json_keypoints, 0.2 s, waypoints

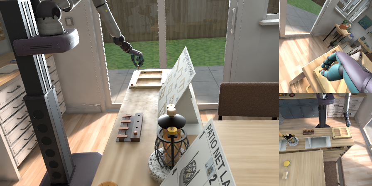R 472 364 60, 4 1 -100, 93 35 4, 6, tips 14 37 125, 24 57 125, 6 59 125, -10 43 56, -22 42 51. Base. Camera 518 -1178 552, -3 91 -42, 100 0 -7
{"arm": {"points": [467.4, 362.8, 179.8, 460.2, 359.4, 59.4, 484.1, 368.4, 60.5], "thumb": [14.5, 37.5, 124.5], "index": [23.5, 57.1, 125.0], "middle": [6.1, 59.0, 124.7], "ring": [-10.0, 43.2, 55.8], "little": [-21.9, 41.7, 51.1]}, "base": [0.0, 0.0, 0.000]}

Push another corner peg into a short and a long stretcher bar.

{"arm": {"points": [464.5, 363.3, 174.2, 460.9, 359.8, 53.9, 479.6, 366.9, 54.8], "thumb": [15.0, 50.8, 120.2], "index": [22.0, 50.3, 122.5], "middle": [5.9, 52.0, 121.7], "ring": [-10.1, 43.5, 55.5], "little": [-21.5, 41.7, 51.1]}, "base": [0.0, -0.2, 0.000]}
